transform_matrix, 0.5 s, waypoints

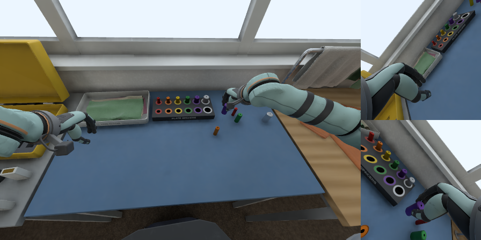R 561 -267 90, 5 0 -100, 100 0 5, 17, tips 13 25 104, 18 54 105, 3 55 105. L 440 206 148, 0 0 -100, -98 17 0, 20, tips 13 -23 105, 18 -55 105, 3 -56 105. Base. Head -8 38. Camera 208 -13 492, 60 -11 -79, -14 -99 4
right matrix: 0.001 0.999 0.049 0.561 1.000 -0.001 0.001 -0.267 0.001 0.049 -0.999 0.090; gripper: 0.017; thumb: 0.013 0.025 0.104; index: 0.018 0.054 0.105; middle: 0.003 0.055 0.105
left matrix: -0.175 -0.985 0.000 0.440 -0.985 0.175 -0.002 0.206 0.002 -0.001 -1.000 0.148; gripper: 0.020; thumb: 0.013 -0.023 0.105; index: 0.018 -0.055 0.105; middle: 0.003 -0.056 0.105
base: 0.000 0.000 0.000
head: -0.141 0.663

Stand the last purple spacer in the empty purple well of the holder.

right matrix: 0.001 0.999 0.049 0.593 1.000 -0.001 0.000 -0.194 0.000 0.049 -0.999 0.092; gripper: 0.002; thumb: 0.014 0.036 0.102; index: 0.018 0.048 0.104; middle: 0.004 0.052 0.104
left matrix: -0.175 -0.985 0.000 0.441 -0.985 0.175 -0.002 0.206 0.002 0.000 -1.000 0.148; thumb: 0.013 -0.022 0.104; middle: 0.004 -0.056 0.105
head: -0.143 0.664
